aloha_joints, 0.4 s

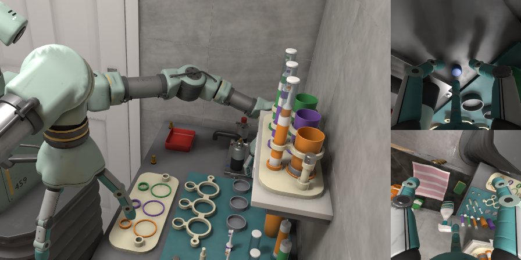R joints 122 38 -77 111 -107 140 119, 361 -162 396, 0 0 -100, 0 100 0, 142, tips 0 -82 147, 71 41 147, -71 41 147. L joints 88 54 -114 47 -97 84 -46, 539 570 19, 0 0 -100, 98 -22 0, 51, tips 0 37 147, 28 -16 147, -27 -16 147. Torso joints 408. Base. Camera 669 -507 841, -28 80 -53, 93 37 7
[1.539, 0.940, -1.989, 0.819, -1.696, 1.464, -0.810, 0.36, 0.000, 0.037, 0.147, 0.028, -0.016, 0.147, -0.027, -0.016, 0.147, 2.123, 0.656, -1.344, 1.936, -1.864, 2.436, 2.079, 1.00, 0.000, -0.082, 0.147, 0.071, 0.041, 0.147, -0.071, 0.041, 0.147, 0.408, 0.000, 0.000, 0.000]

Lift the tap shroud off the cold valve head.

[1.777, 0.993, -2.062, 0.935, -1.788, 1.655, -1.091, 0.47, 0.000, 0.042, 0.146, 0.036, -0.021, 0.147, -0.037, -0.021, 0.147, 2.123, 0.657, -1.344, 1.937, -1.864, 2.436, 2.079, 1.00, 0.000, -0.082, 0.147, 0.071, 0.041, 0.147, -0.071, 0.041, 0.147, 0.408, 0.000, 0.000, 0.000]
